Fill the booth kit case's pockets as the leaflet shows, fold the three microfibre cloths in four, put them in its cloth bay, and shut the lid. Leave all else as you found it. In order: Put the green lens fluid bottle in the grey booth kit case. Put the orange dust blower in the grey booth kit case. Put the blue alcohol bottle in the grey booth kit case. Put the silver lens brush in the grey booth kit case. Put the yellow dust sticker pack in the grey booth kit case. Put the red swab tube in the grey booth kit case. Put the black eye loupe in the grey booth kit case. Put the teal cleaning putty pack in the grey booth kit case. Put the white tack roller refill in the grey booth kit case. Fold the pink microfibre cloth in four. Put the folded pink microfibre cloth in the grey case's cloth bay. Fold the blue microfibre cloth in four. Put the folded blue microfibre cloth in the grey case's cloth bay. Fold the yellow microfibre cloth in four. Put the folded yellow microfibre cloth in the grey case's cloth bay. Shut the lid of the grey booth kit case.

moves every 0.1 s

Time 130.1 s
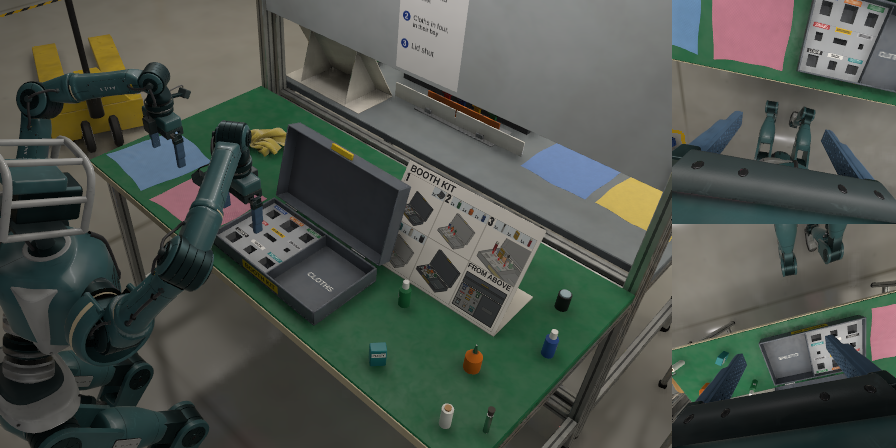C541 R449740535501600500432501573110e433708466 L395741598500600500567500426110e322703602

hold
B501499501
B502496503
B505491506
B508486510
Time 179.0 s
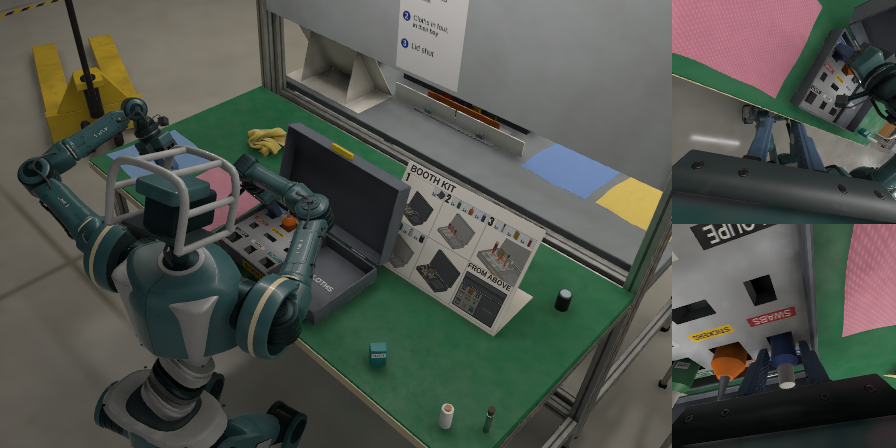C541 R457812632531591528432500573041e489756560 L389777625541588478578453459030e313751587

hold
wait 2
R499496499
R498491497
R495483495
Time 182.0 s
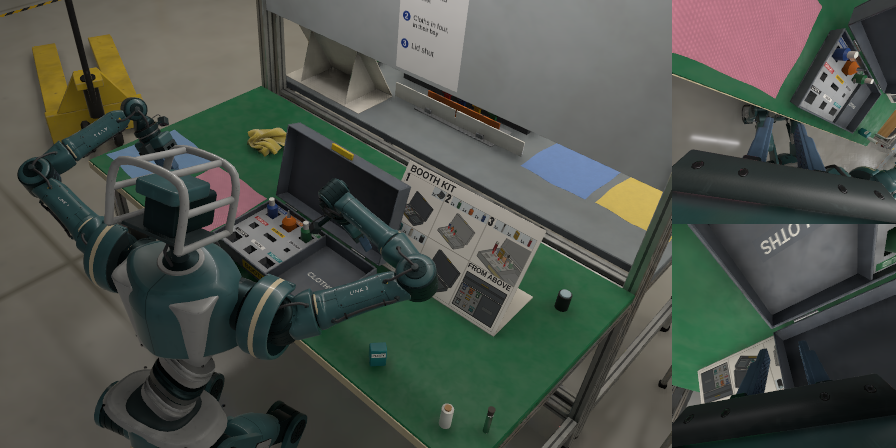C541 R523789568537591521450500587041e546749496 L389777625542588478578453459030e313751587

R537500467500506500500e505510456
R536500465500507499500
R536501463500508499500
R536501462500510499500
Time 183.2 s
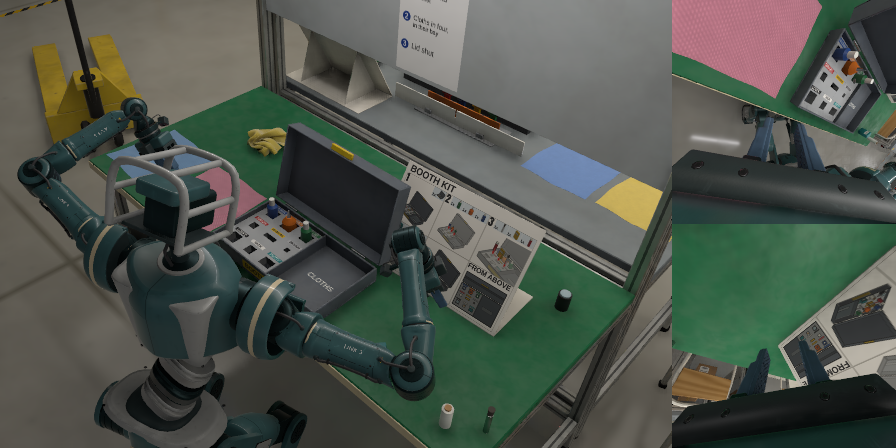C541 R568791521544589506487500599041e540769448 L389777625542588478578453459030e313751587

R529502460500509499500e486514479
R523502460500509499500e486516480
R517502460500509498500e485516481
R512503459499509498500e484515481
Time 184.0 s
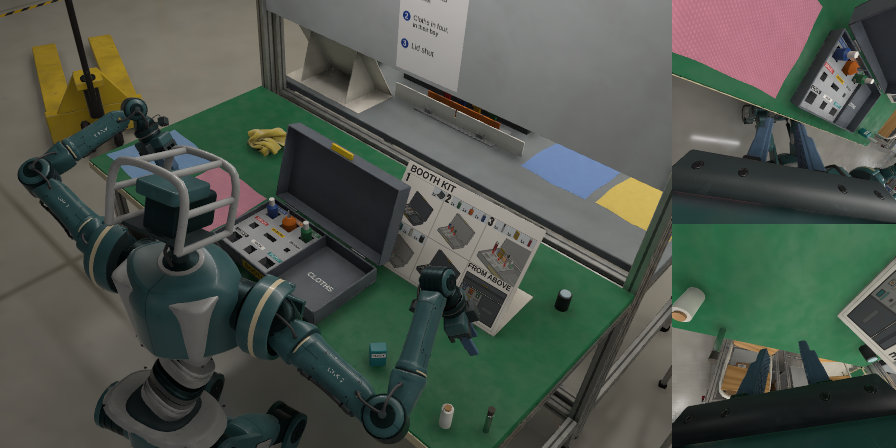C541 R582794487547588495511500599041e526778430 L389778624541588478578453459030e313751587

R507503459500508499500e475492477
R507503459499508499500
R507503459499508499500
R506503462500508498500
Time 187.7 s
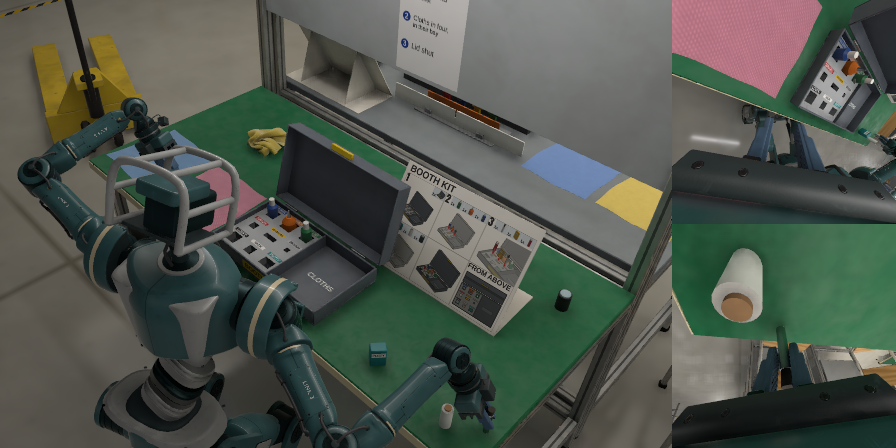C541 R588814453548587485530500596016e504782415 L389778625541588478578453459030e313751587

R500500500500500500497
hold
R500500500500500500497
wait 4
R500496500
R500491501
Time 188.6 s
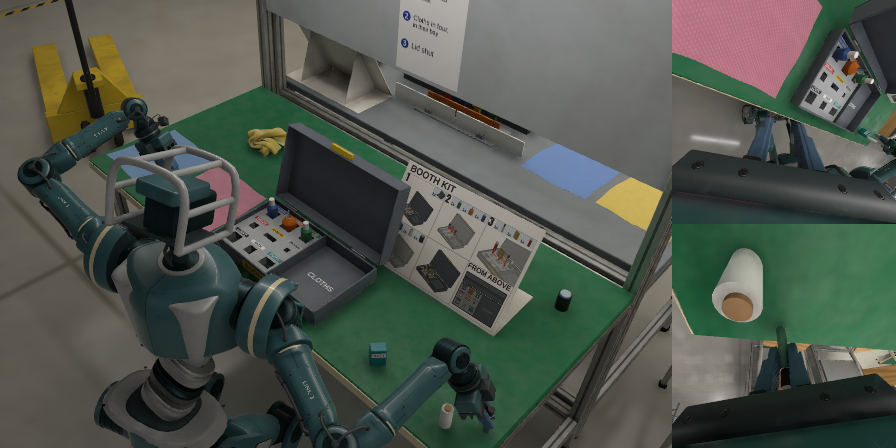C541 R588814453548587485530500595013e504782415 L389777625541588478578453459030e313751587

R500484504
R500478507
R500472514e514495506
R501469521e521495510
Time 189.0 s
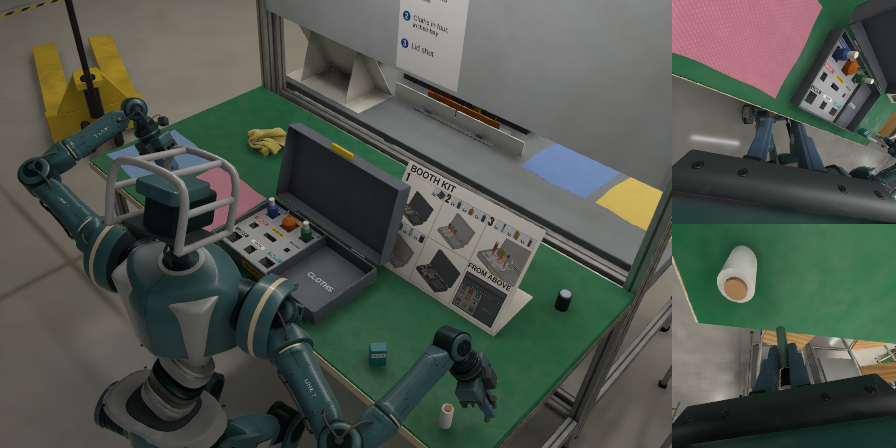C541 R588805456548587485530500595013e507780417 L389777624541588478578453459030e313751587

R501471528500499500500e525493513
R499476534500497500500e525492514
R496483541500495500500e525492516
R492489547500492500500e524493517
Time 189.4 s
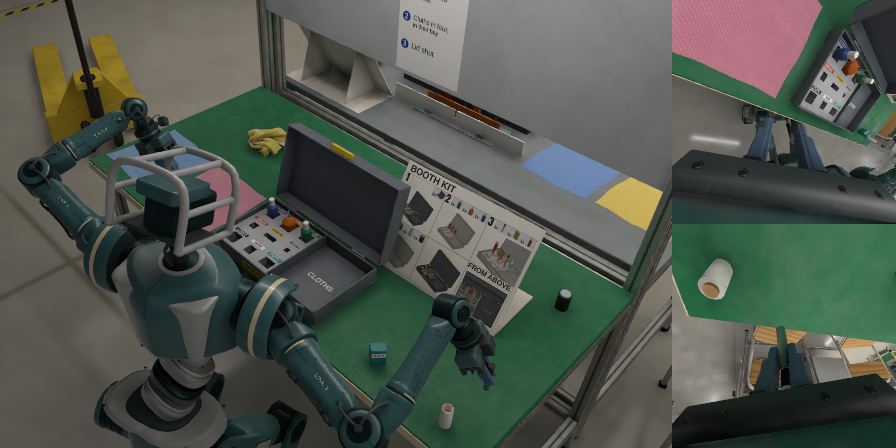C541 R587795467548587487527500596013e517777422 L389778624541588478578453459030e313751587

R490494551500490500500e524493519
R489497554500489500500
R488499555500488501500
R487500555500488501500
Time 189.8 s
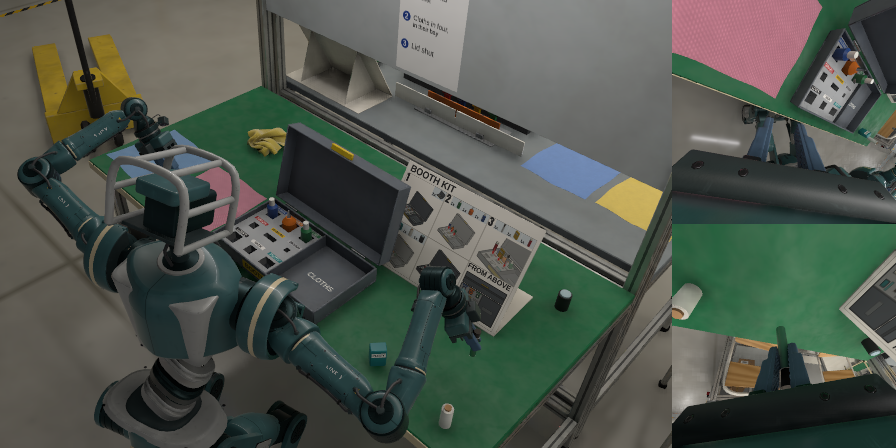C541 R583793489550586493513500599013e527773431 L389777625541588478578453459030e313751587

R485500553500488500500
R482499551500488500500
R477499548500488500500
R473499545501489500500
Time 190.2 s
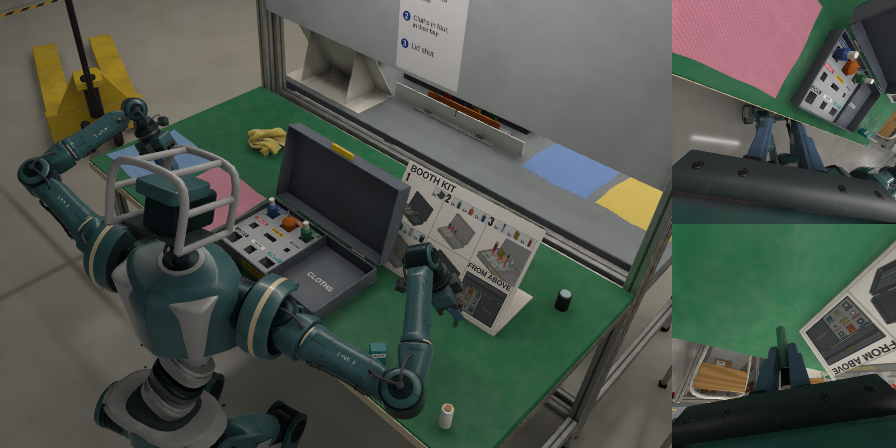C541 R575792513550587502494501600013e536769441 L389778625541588478579453459030e313751587

R468499541501490500500
R465499539500490500500
R464499539500490501500
R465499539500490501500
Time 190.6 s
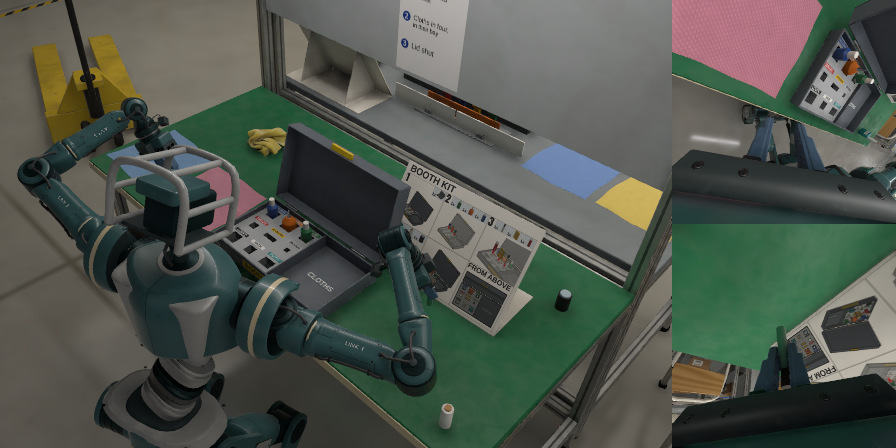C541 R560792530549587510479500598013e543766453 L389778625541588478579453459030e313751587

R464499539500490501500
R464500539501490500500e511489537
R464500539501489500500
R464499538500490500500
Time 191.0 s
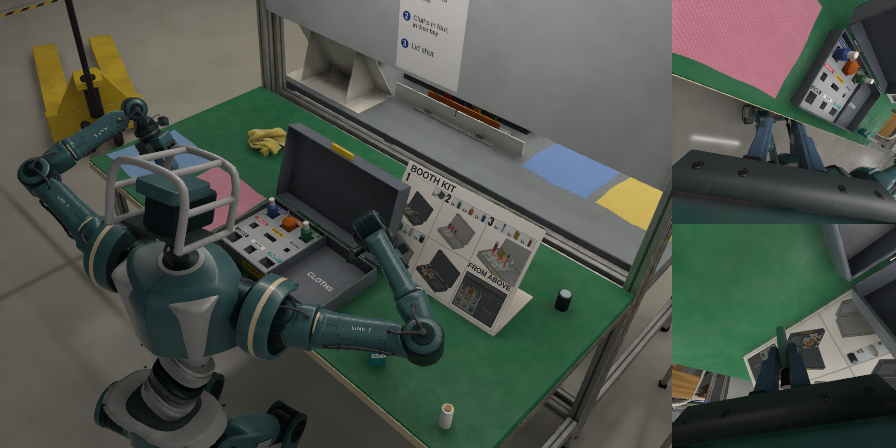C541 R545792546547586518465500594013e548762469 L389777625541588478579453459030e313750587

R462500537500490501500
R461500536500490501500
R458501532500491500500
R455502529500492500500
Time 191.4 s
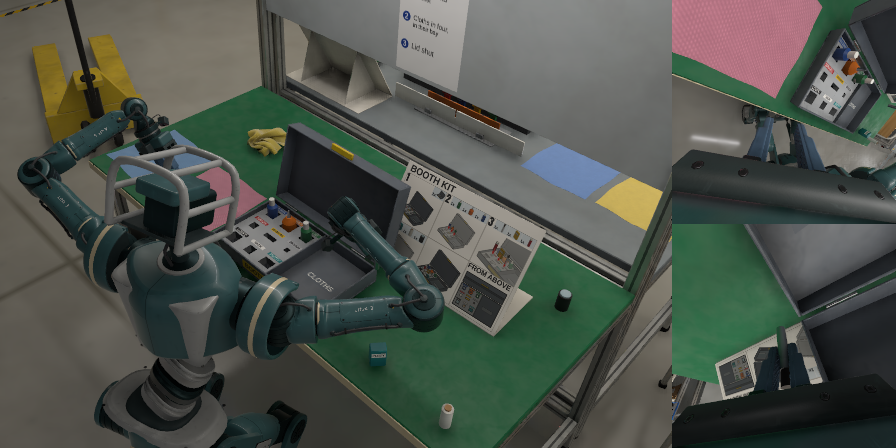C541 R529792560544587523453501588013e549759489 L389777624541588478579453459030e313750587

R452503526501492500500e493487545
R451504524501492501500e488481544
R451504523500493501500e484480545
R451504524500493501500e479477545
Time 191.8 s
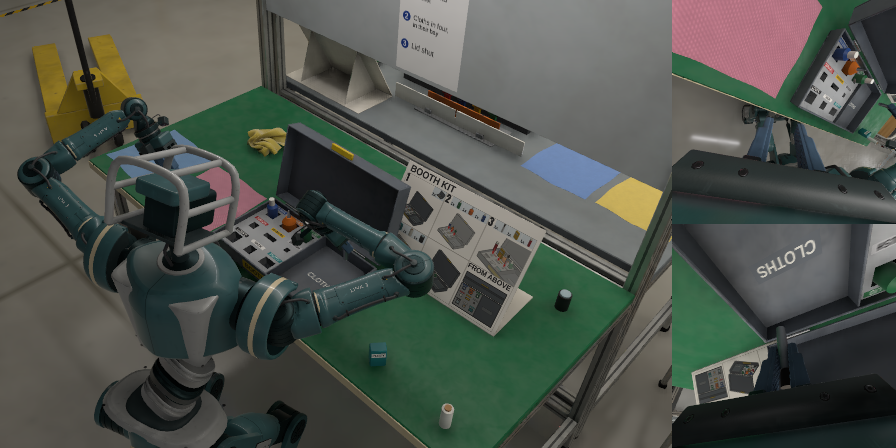C541 R509793571541587528444500583013e544752509 L389777624541588478579453459030e313750587

R450504524500493500500e476481546
R451504523500493500500e474488545
R453505522500493501500e472495543
R457506522500494501500e473498538
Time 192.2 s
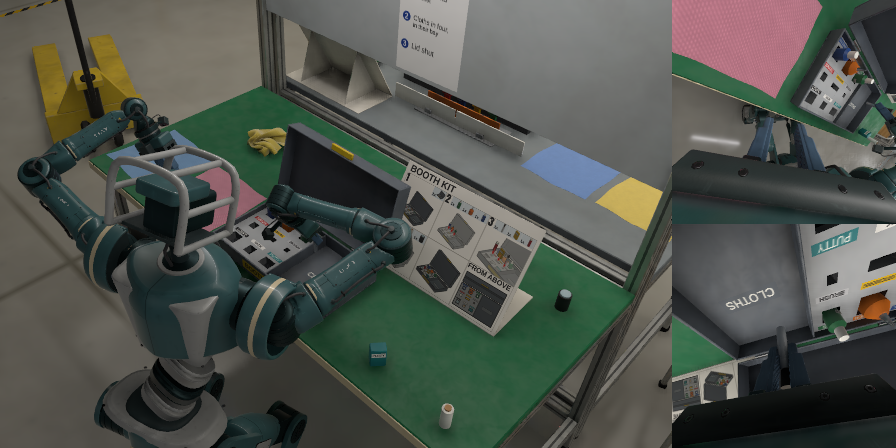C541 R488795580539587532436500577013e533746527 L389778625541588478579453459030e313751587

R462508522500495500500
R468511521
R476513519
R482515516
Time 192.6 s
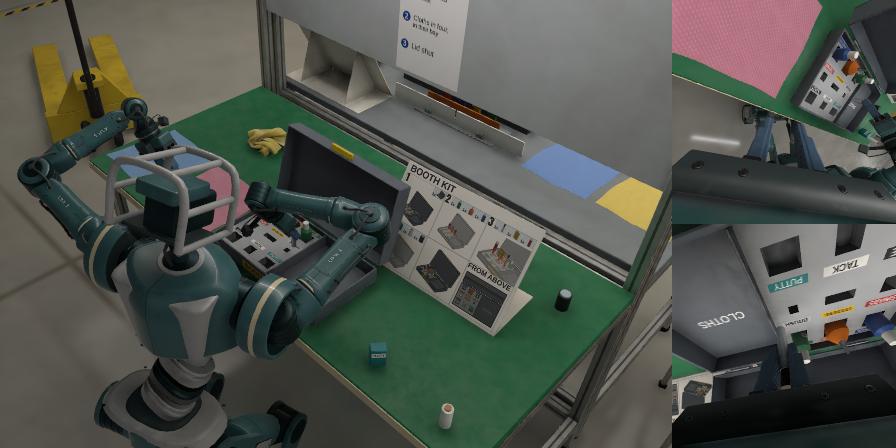C541 R474799589537587533433501574013e522747540 L389778625541588478579453459030e313751587

R488515511
R492513507
R496509503
R499506501
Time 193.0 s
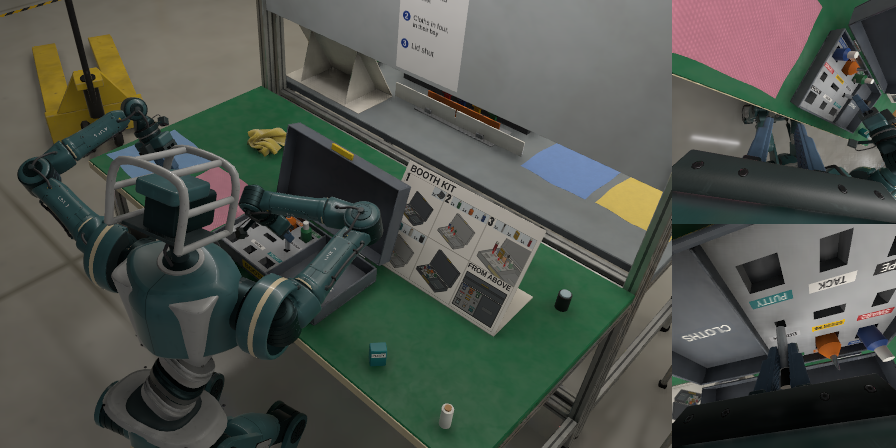C541 R471805592537587533433501574013e518750544 L389778625541588478578453459030e313751587

hold
hold
hold
R499501500
hold
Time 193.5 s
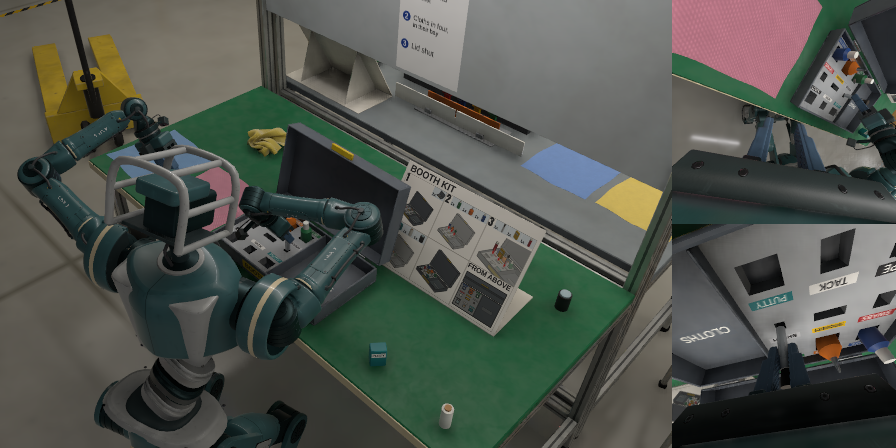C541 R471805592537587534432500574013e519751544 L389777625541588478578453459030e313751587

R499501499
R499501499
hold
hold
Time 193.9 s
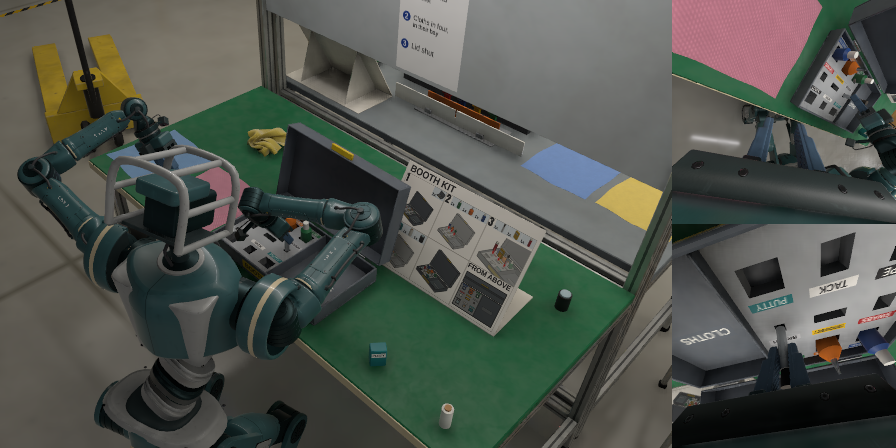C541 R470806592537587534432500574013e518751544 L389777625541588478578453459030e313751587

hold
R499500500
hold
R500501500
R500503500
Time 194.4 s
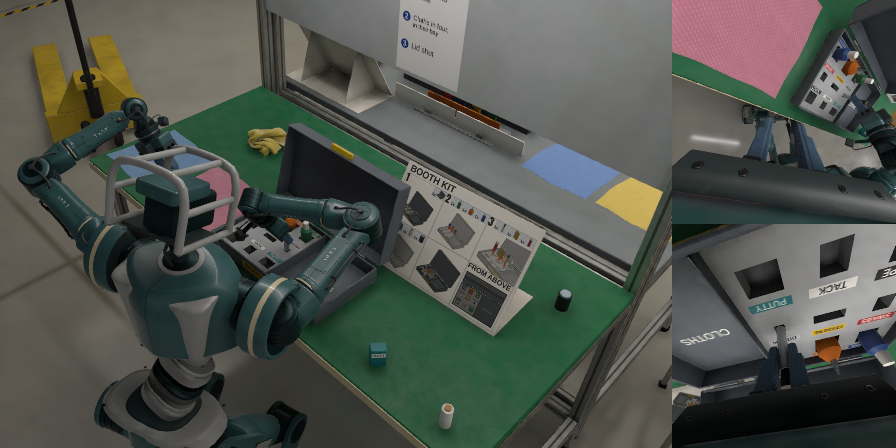C541 R470806592537587534432500574013e518751545 L389777625541588478578453459030e313751587

R500504500
R500504500
R500503500
R500503500
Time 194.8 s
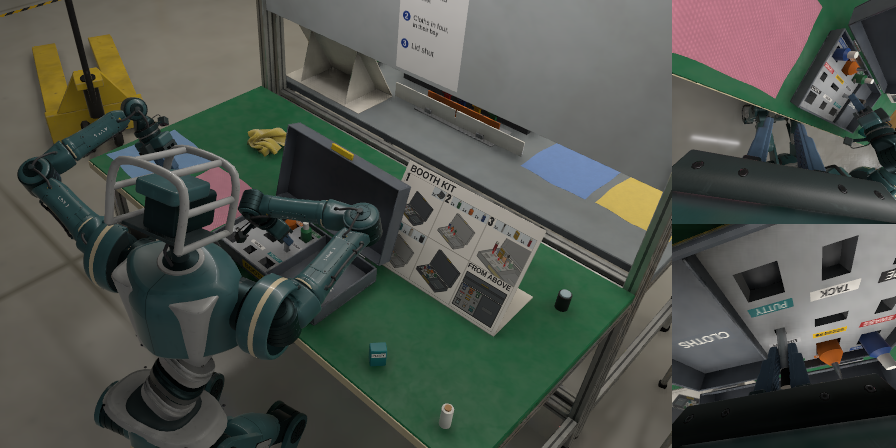C541 R470808592537587534432500574013e518752545 L389777625541588478578453459030e313751587

R500502500
hold
hold
R500503500
R500506500
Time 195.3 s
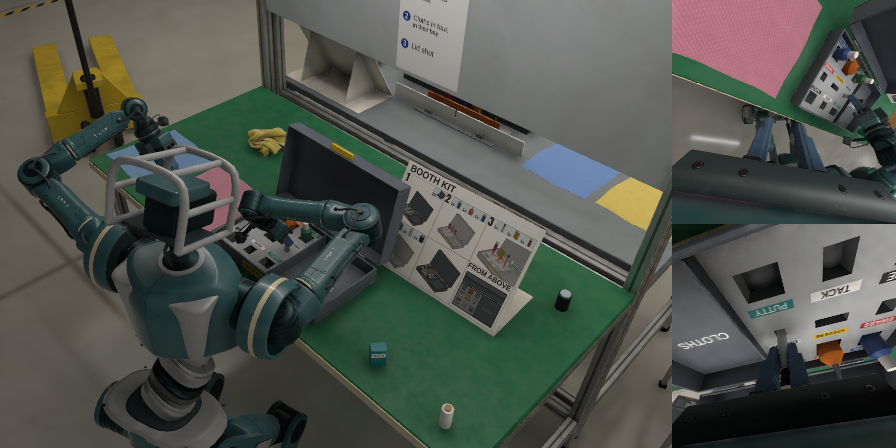C541 R470808592537587534432500574013e518752545 L389777625541588478578453459030e313751587

R500507500
R500507499
R500507499
R500506500
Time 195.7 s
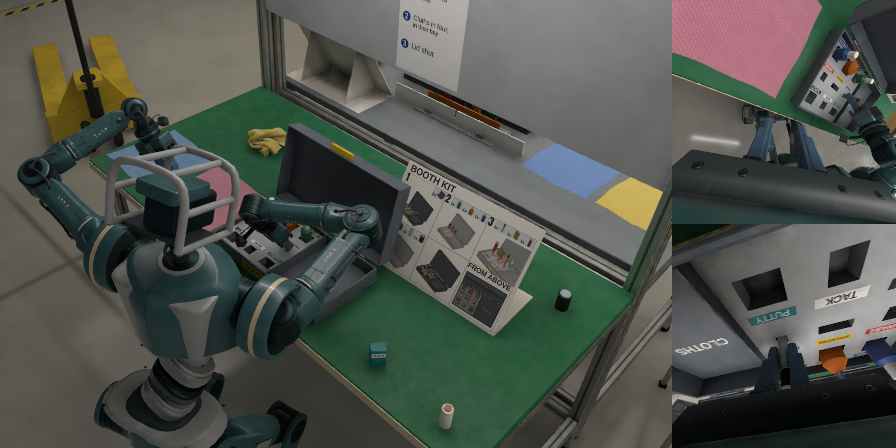C541 R470811592537587534432501574013e518754545 L389777625541588478578453459030e313751587

R500504500
hold
R500501500
hold
R500501500500500501515
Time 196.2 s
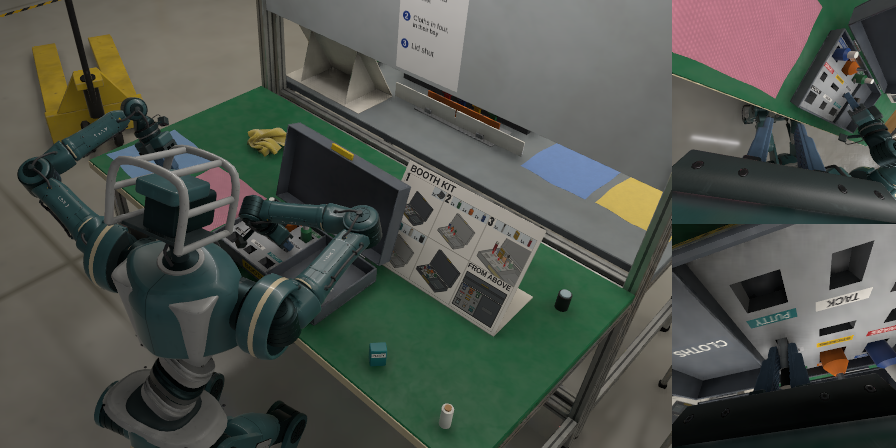C541 R470812592537586534432500574013e518754545 L389777624541588478578453459030e313751587

hold
hold
hold
hold
